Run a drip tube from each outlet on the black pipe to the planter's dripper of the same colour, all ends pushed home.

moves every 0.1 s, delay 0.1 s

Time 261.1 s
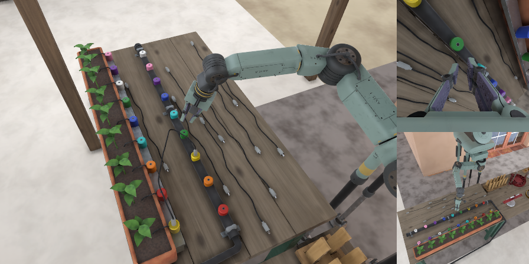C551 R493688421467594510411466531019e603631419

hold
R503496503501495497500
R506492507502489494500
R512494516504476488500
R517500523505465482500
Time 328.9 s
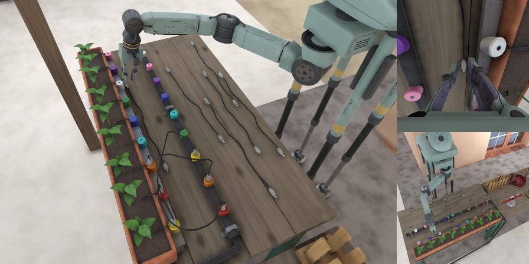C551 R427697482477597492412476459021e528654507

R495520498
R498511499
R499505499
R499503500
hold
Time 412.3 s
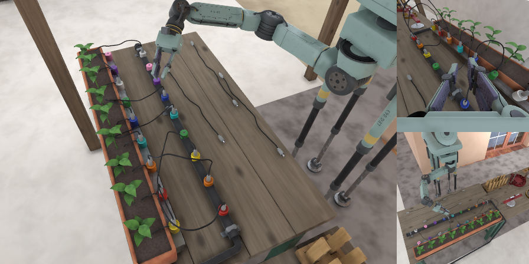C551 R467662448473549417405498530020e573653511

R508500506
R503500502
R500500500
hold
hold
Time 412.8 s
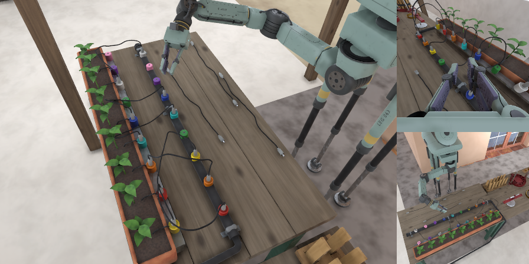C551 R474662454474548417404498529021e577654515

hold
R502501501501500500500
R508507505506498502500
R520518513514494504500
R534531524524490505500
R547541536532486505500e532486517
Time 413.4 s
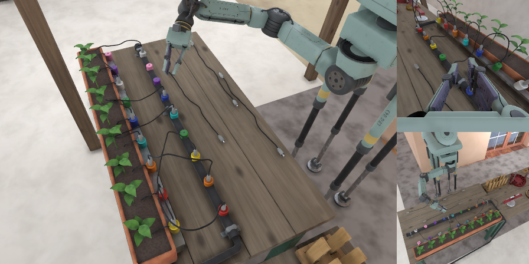C551 R477665456475555420403493525021e580652516

R557547549539483504500e538484518
R564547559543481502500e542482517
R567542565543480499500e545481515
R565534565540480496500e542481511
R557524558534483494500e535483507
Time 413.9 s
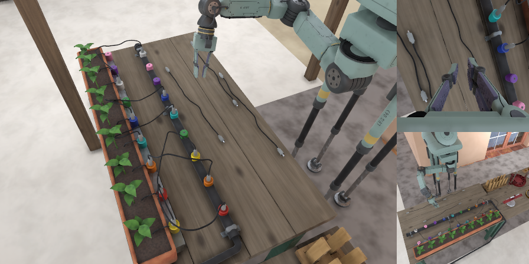C551 R506687481488593465402482487020e600645525

R547516547527486494500e530487505
R531508531518491495500e518490502
R515504515509496497500e507494500
R504501505e502498500
hold
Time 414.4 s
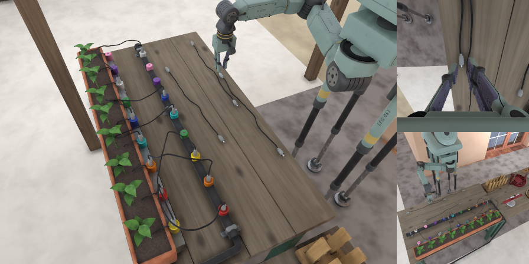C551 R526695501498600503407499464021e613639528

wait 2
R500500500
hold
R502502498
R503506496500499500500
R506512493501496500500
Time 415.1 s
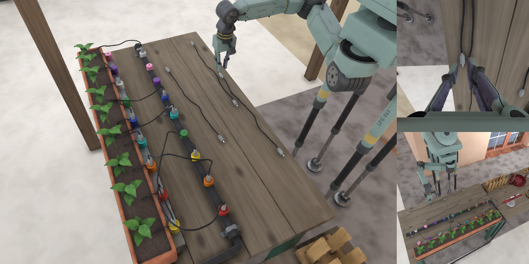C551 R527695501498600504407500464021e613639528

R507517492501495500500
R505520494500496500500
R503521497500497500500
R501516499
R501509500
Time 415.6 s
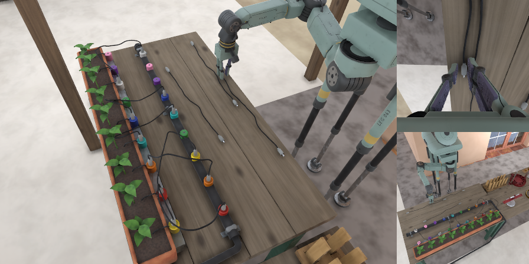C551 R529703498498600504409500458020e614643529

R500504500
R500502500
R500502500
hold
hold
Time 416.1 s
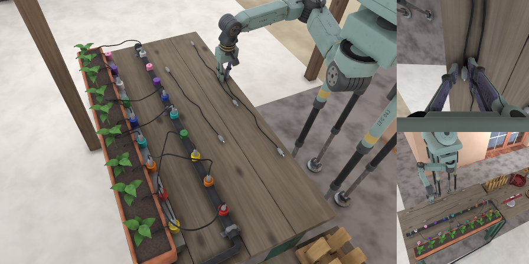C551 R529706498498600505410500457020e615644529

hold
hold
R500502500499500499480
hold
hold
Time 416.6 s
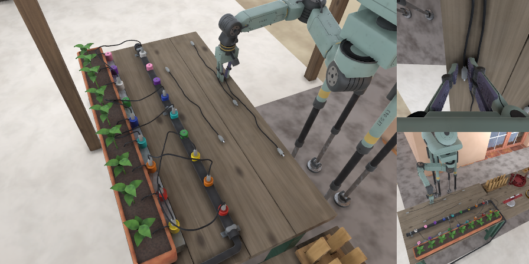C551 R529706498498600504410500457020e615644529

hold
hold
hold
hold
hold
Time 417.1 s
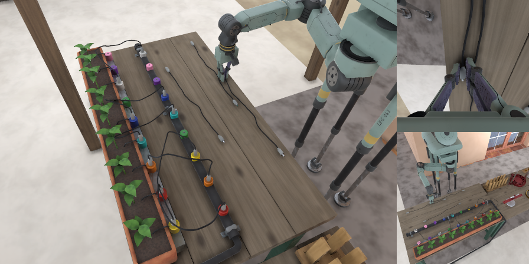C551 R529706498498600504410500457012e615644529

R501498500
R501490499501500500500
R498477495
R495463488501502500500
R490456478496509501500
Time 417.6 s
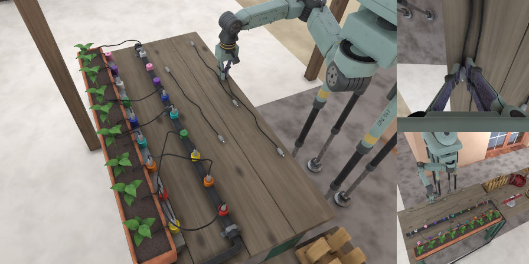C551 R529702498498600505410500457011e614642529

R485459468487520503500
R482466464476527504500
R484478467465527504500
R486484471456524504500
R487488475452521504500
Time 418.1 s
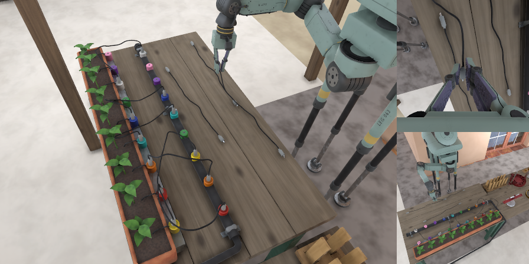C551 R522683483491597478401489490011e611641528

R488489477453517502500
R489491478455513500500
R491493482462508500500
R493495487472505500500
R496497492484502500500
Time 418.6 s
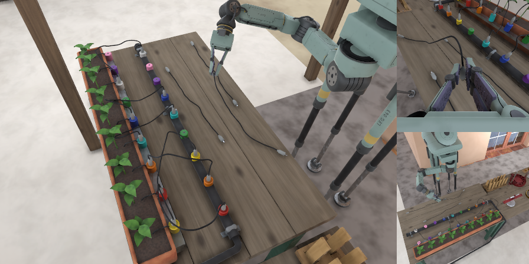C551 R516678471475555420404494526011e617673529

R499499497493501500500
hold
hold
R500500500
hold
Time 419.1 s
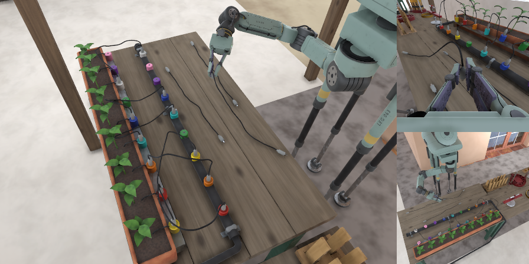C551 R515677469473542413404498529011e618680528

hold
R497500495499499500500e498495501
R489500482497498501500e490494500
R478500461493497502500e476496497
R467501440489497503500e463498493
R461504425486497504500e457500489
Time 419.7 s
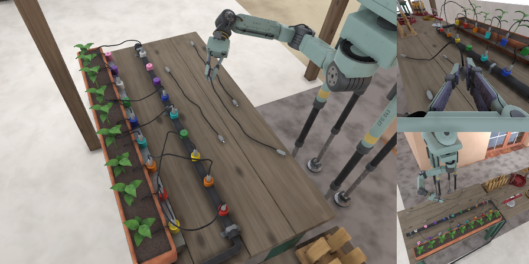C551 R511677462475538411404498527011e613678528

R460507417484499505500e453504484
R464511418483502505500e457510481
R470514429485504504500e464516480
R478515442488504503500e471518481
R486513460492504502500e481516485
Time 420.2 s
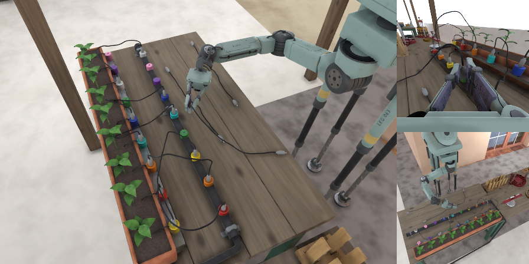C551 R493681423475512404403498525011e590681520

R493507481e492510492
R498502495498501501500e498502498
Re500499500
R501500500500500500500
hold
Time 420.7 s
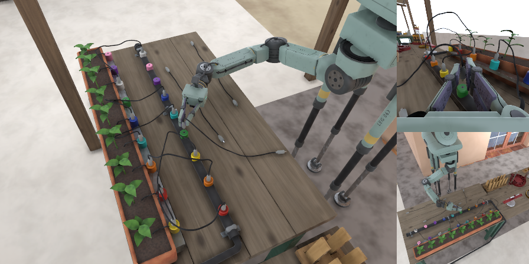C551 R489684413472504404404498528011e585685516

hold
hold
R499505501
R499510501
R499512500
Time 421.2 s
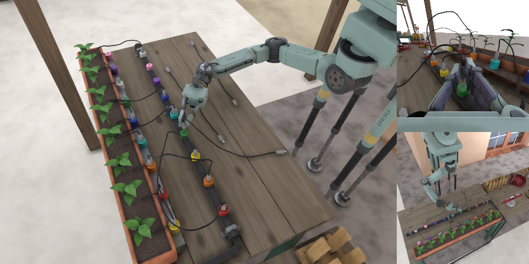C551 R489685413471505404404498529011e586685516

R500510500
R500509500
R500509500501500500500
R499511500502500499500
R499514499503500499500
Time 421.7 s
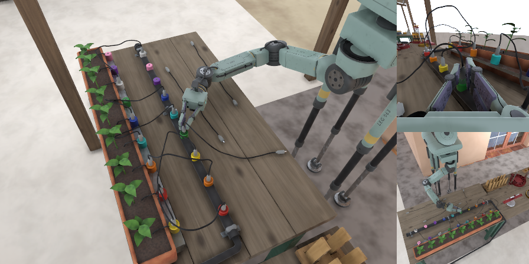C551 R489690413472504404404498528011e586688515

R499517499504500499500
R499520499505500498500
R499522499
R499519499
R499519499
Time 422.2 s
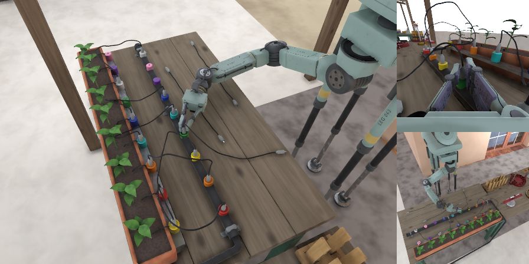C551 R489692413471505404404498529011e586689514

hold
hold
R499512499503500498500
R500505500501500499500
R500501500
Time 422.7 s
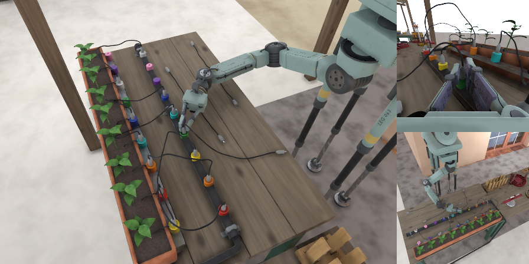C551 R489692413471504404404498529011e586690514

R500498500501500500500
R500497500
hold
hold
R500500500
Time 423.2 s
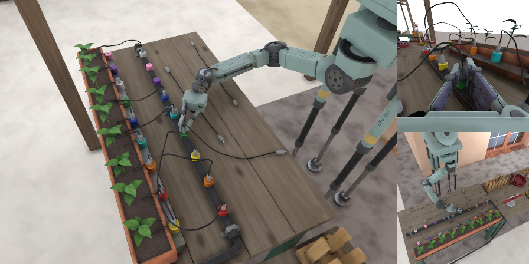C551 R489692413471505404404498529011e586689514

hold
hold
hold
R500500500500500500500
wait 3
R500500500500500500510
R500500500500500500509
hold
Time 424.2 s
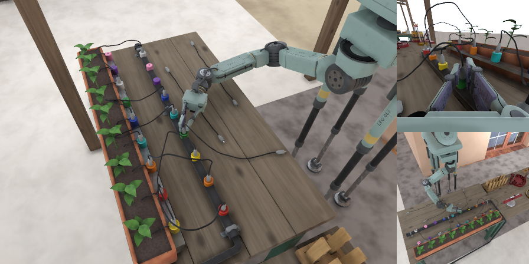C551 R489691413471505404404498529013e586689514

hold
R501500502
R503499508
R506496516500500499500
R513487524498500495500
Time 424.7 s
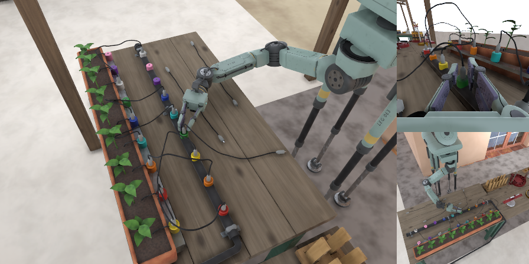C551 R489691414471505404404498529021e587689515

R521478526496501487500
R526471514491502471500
R528468497487502456500
R530465482484502449500e510445515
R532462476485502450500
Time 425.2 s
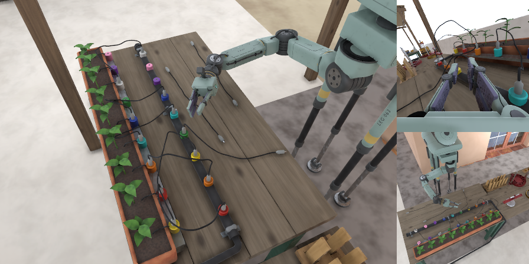C551 R500680421471505405412537529021e597677523

R536460471486502455500
R537461469488502463500
R536463469491501471500
R531467472493500479500
R523475479495500487500
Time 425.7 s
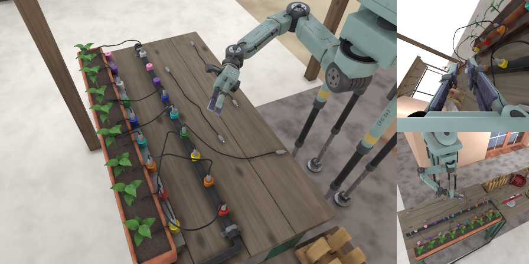C551 R518660407471506405462591517021e602651527

R514485487497500494500
R506493495499500498500
hold
R501500500
hold
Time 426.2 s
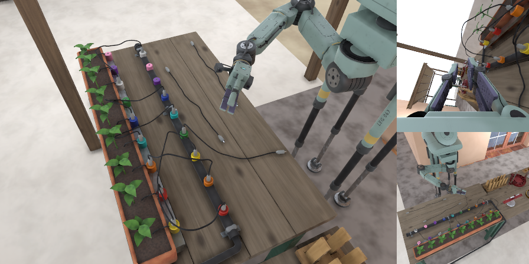C551 R524653401471505405475596513021e603645526

hold
R501500498500499500500
R504500493500497499500
R509500487500494497500
R515500481501490495500e484497494
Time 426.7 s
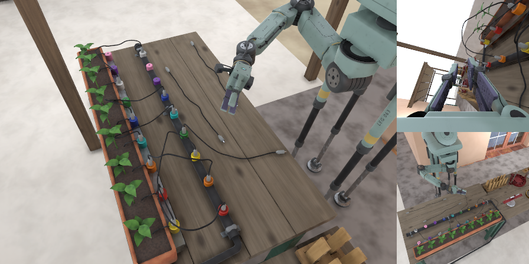C551 R525653400473505404475596512021e602645526

R521501475502487493500e479498492
R526502470503485491500e474497489
R531505467504483489500e470496486
R537507465507480488500e466495483
R541510466510479487500e464495480
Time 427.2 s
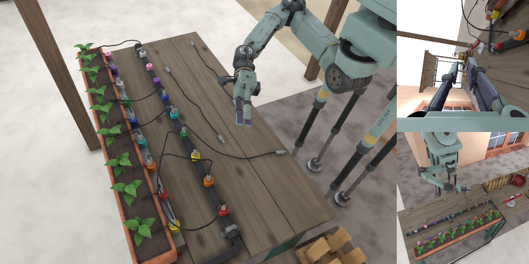C551 R537654387497511401485598511021e591643521

R545512468514479487500e462494475
R549516470517478486500e460493471
R548519474521479487500e460492467
R547522478525481488500e460493463
R544524483528484490500e462493459
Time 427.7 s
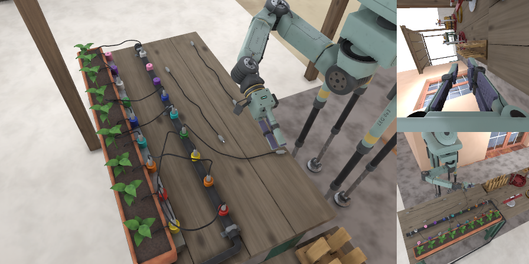C551 R557660372534529410500595530021e571640508

R541526487531486493500e463492455
R535527491533489497500e466492452
R529526493534493501500e469492449
R521523494533498504500e474492449
R516520494531501508500e477493448
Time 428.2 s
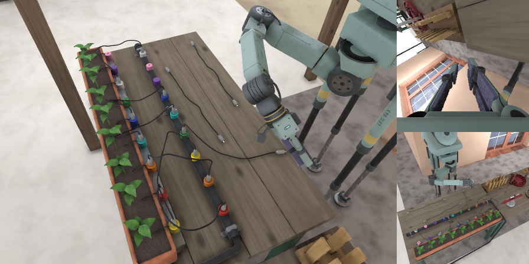C551 R579674364558565450496563578021e553637485

R510517493529504511500e481493448
R506513492526506514500e485492449
R502509491522509515500e490492451
R500505489518510516500e493493455
R498503488514511517500e495495459
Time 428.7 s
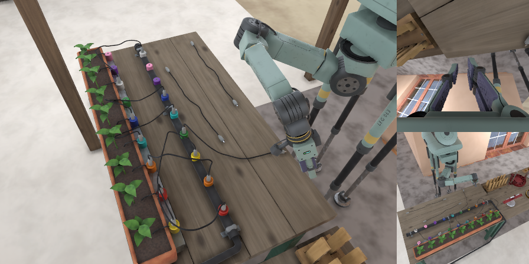C551 R584682361540590485496518598021e544633459

R498500488511511516500e498494462
R498498488508511514500e500494466
R499497488505510512500e501496472
R499497490503508511500e501498477
R499497492502506509500e501498482
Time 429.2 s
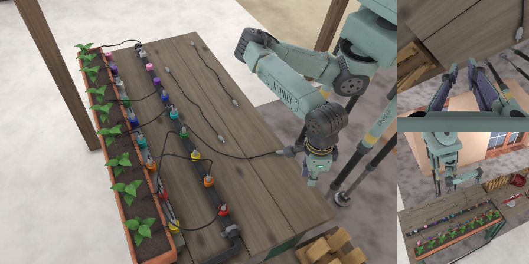C551 R583682355514599498512501599021e543630440

R499497495501504506500e501498488
Re501499494
R500500499500501501500
hold
hold
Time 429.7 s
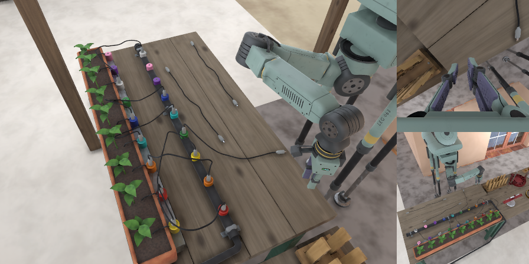C551 R583681352504600499519500598021e544630435

hold
hold
B501496500
B501490500
B502483500
B503478500
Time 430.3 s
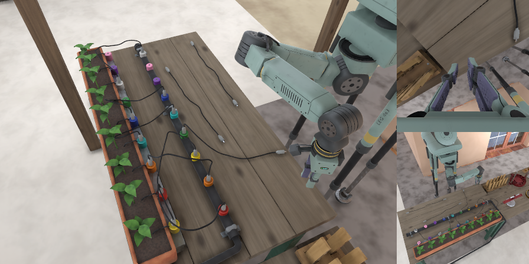C551 R582681354504600499519500598021e543630436

B504472500
B505468500
B505464500
B506460500
B506457500
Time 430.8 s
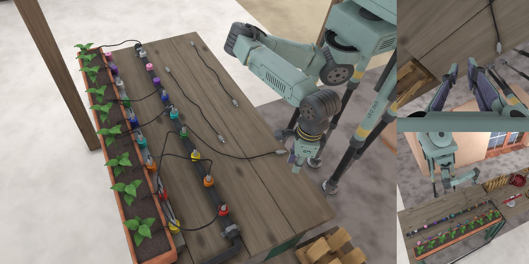C551 R573681367504600499519500598021e535630448

B506456500
B506455500
B506456500
B506457500
B505460500
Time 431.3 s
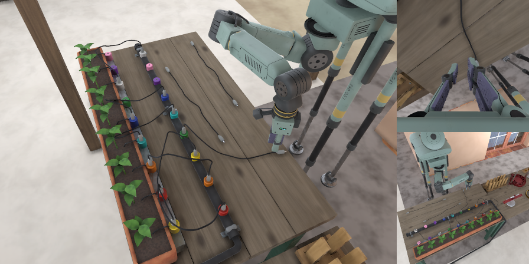C551 R561681387504600499519500598021e523630468

B505464500
B505467500
B504471500
B503477500
B502483500
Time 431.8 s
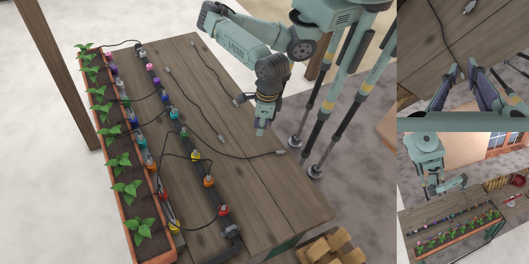C551 R552681401504600499519500598021e513630483

B502489500
hold
hold
hold
hold
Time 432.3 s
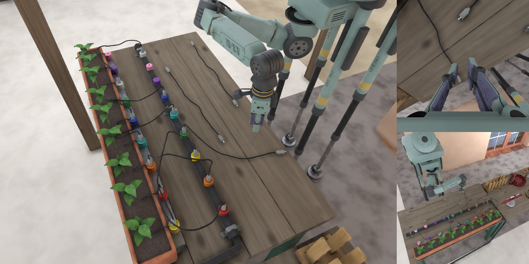C551 R550681405504600499519500598021e510630488

hold
R507501497500498500500
R516502493500495500500
R530505486500491500500
R541508482500488500500
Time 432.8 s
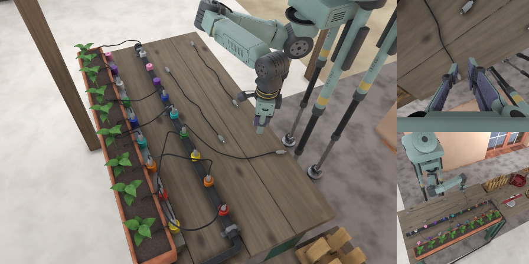C551 R554682403504600499515500599021e511629485

R547514482500487500500
R546518486500488500500
R533519491500492500500
R518516496500495499500
R505510499
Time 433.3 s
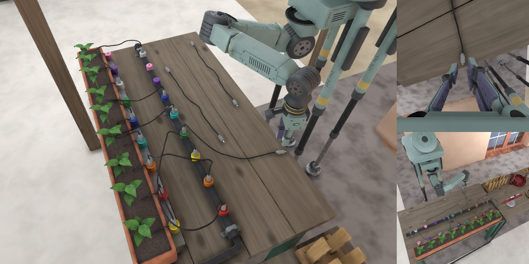C551 R574689396504600501496500600021e515630466

hold
hold
hold
R498503500
R496508500e497508501
R493516500500499501500
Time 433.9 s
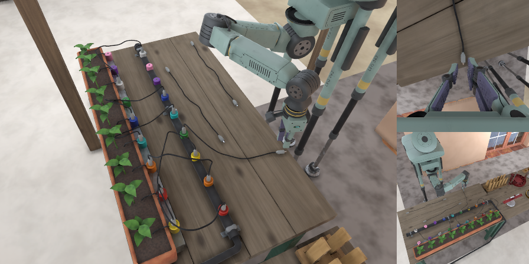C551 R574691396505600500495500600021e514631466

R492523500499497501500
R493526499
R495526500500498500500
R497519500
R499512500
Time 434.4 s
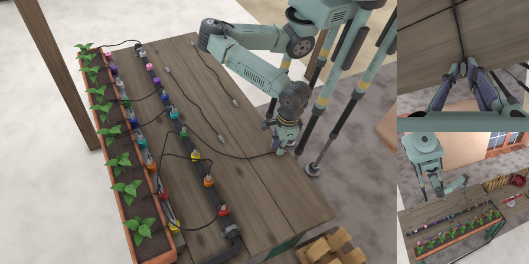C551 R571702396504600500492500600021e512637466

R500505500
R500503500
hold
hold
R500500500500500500480
hold
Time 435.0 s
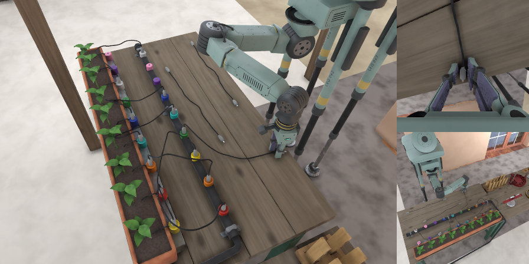C551 R571706396504600500491500600021e512639466

hold
hold
hold
hold
hold
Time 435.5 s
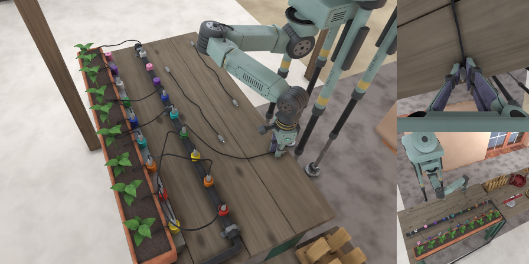C551 R571706396504600500491500600012e512639466

hold
R500499500
R499493500
R495484501
R483473505
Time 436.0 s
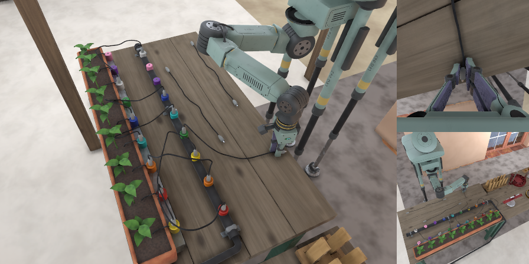C551 R571705396504600500491500600011e512638466

R470465510
R457463514e493492538
R448465517500498500500
R443471519500495500500
R442475520500492500500
